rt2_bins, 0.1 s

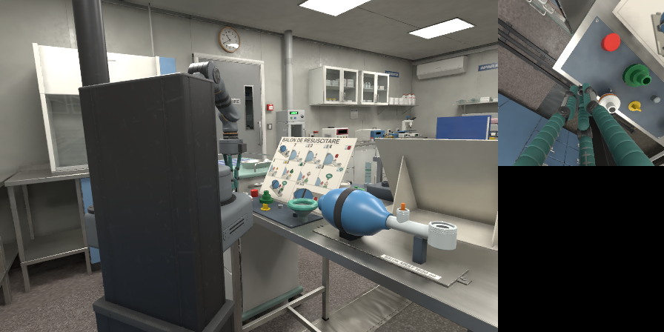R 523 170 956, 1 0 -100, 74 -68 0, 14. Base. Camera -453 -357 1199, 90 41 -15, 41 -91 -4

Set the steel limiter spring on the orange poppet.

0 128 128 128 128 128 128 236 128 128 128
